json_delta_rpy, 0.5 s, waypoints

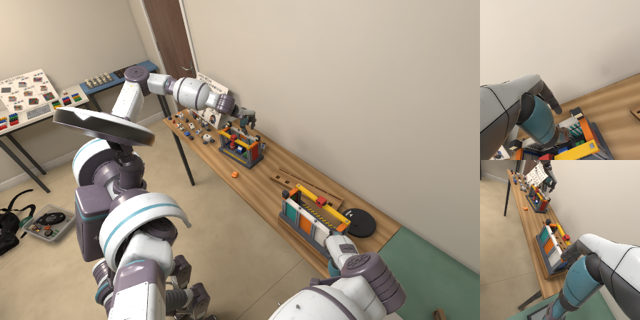R 430 -569 344, 0 0 -100, 71 70 0, 119, tips 21 -14 152, 30 130 154, 6 130 154. L 765 224 235, 5 1 -100, -98 -20 -5, 18, tips 22 -31 153, 23 -85 155, 9 -55 93. Camera 104 -689 1065, 39 62 -68, 78 -61 -11

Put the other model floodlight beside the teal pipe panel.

{"right": {"position": {"x": -0.3, "y": 0.7, "z": -0.4}, "rotation": {"roll": -0.1, "pitch": 0.1, "yaw": 0.0}, "thumb": {"thumb_x": -0.2, "thumb_y": 0.1, "thumb_z": 0.0}, "index": {"index_x": 0.1, "index_y": -0.1, "index_z": 0.1}, "middle": {"middle_x": -0.1, "middle_y": -0.1, "middle_z": 0.0}}, "left": {"position": {"x": -145.2, "y": 98.6, "z": 71.1}, "rotation": {"roll": 0.3, "pitch": 1.7, "yaw": 0.8}, "grip": 0.16, "thumb": {"thumb_x": 0.2, "thumb_y": 0.5, "thumb_z": 0.0}, "index": {"index_x": 0.0, "index_y": 0.2, "index_z": 0.0}, "middle": {"middle_x": 0.0, "middle_y": 0.2, "middle_z": -0.1}}}
